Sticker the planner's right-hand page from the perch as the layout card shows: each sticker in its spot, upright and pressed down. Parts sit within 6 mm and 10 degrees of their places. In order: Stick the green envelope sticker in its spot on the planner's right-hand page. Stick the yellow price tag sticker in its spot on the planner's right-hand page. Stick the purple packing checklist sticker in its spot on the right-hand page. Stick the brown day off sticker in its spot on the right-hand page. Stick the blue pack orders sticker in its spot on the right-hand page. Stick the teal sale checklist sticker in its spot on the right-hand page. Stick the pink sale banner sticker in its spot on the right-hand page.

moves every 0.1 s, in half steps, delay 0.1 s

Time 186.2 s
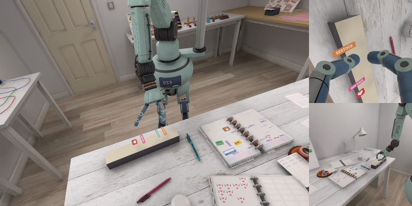C538 R487625371519578441459452423080t500490648i518510647m402557627e487491427

R463526519485488503500
R484514509491494502500
hold
hold
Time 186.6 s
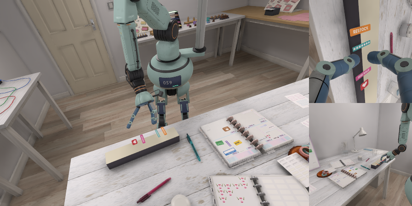C538 R478630376525571434469441425080t500490648i518510647m402557627e474499425

hold
R500522498
R501542496
R501544494
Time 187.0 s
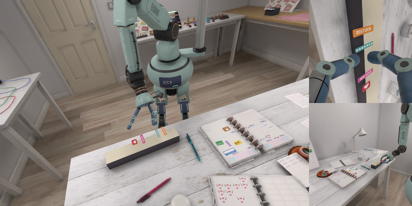C538 R479633375525571434469441425080t500490648i518510647m402557627e473501423

R501536496
R504524493
R505512487
R507502485
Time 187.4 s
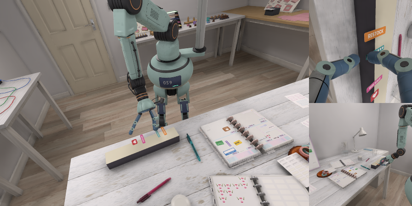C538 R479640374525571434469441425080t500490648i518510647m402557627e472508419

R505496485
R502490490498500500500
R501486496497500497500
R502484498497502497500
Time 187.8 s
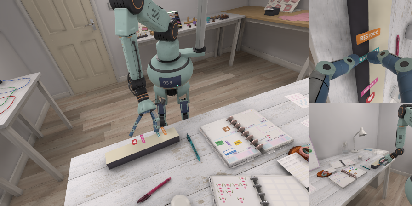C538 R480639371525570433468441426080t500490648i518510647m402557627e473508418

R502484498496500499500
hold
R500498500498500500500
hold
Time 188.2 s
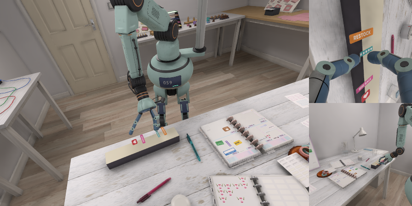C538 R480636371525569432468440427080t500490648i518510647m402557627e474506419

hold
Rt500501500i492495500
Rt500501499i492495501
Rt500502499i491495500
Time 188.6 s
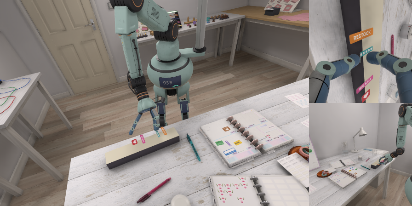C538 R480636371525568432468439427077t500490648i515508647m402557627e473507419

Rt500501499i494497499
Rt500501499
hold
hold
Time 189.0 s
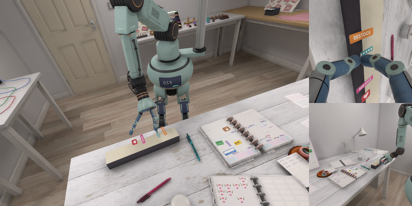C538 R480636371525568432468439427071t500492647i508505647m402557627e473507419

Ri498499500
Ri497498499
hold
Ri497498498
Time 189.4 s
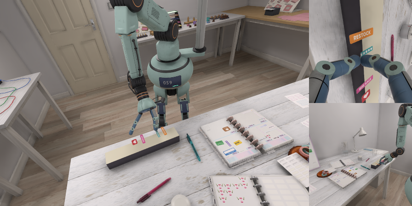C538 R480636371525568432468439427070t500492647i507504647m402557627e473507419

Rt500501499i497497498
R500498500t500502499
R501488496i497498498
R502476492t500503499
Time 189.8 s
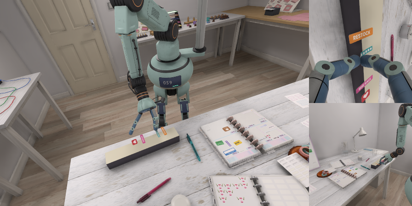C538 R480636371525568432468439427070t500491647i507504647m402557627e473507419

R505468487
R508464483
R508462483i498498498
R505464485
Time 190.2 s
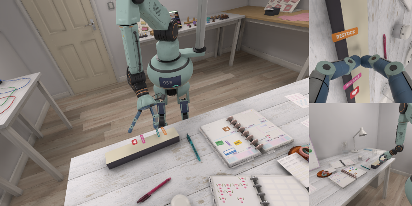C538 R482628368525568432468439427069t500492647i506504646m402557627e477501422

R502478492i499497499
hold
hold
hold
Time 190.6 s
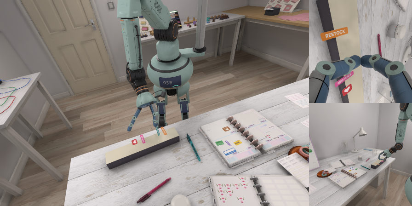C538 R482625366525568432468439427070t500493647i507504646m402557627e479497424

Rt500490500i508505500
Rt500489499
Rt500490498i508505500
Rt500492498i508505500
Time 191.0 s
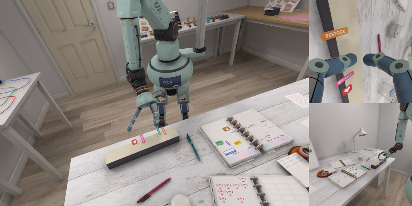C538 R482625366525568432468439427080t500484646i513508646m402557627e479497424

Rt500498500i505503500
Rt500504502
hold
hold
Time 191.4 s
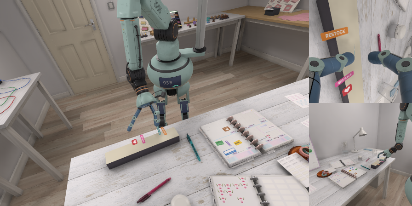C538 R482625366525568432468439427085t500482646i518511646m402557627e479497424

hold
Ri499500500
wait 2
R521488496504500501500
R547476492508500502500
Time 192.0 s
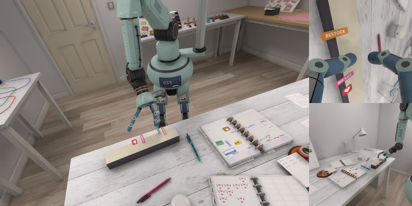C538 R482624366525569432467440427084t500485647i518511646m402557627e479497424

R576470488511498505500
R598470485515496507500
R610478483517496508500
R618486483515496505500
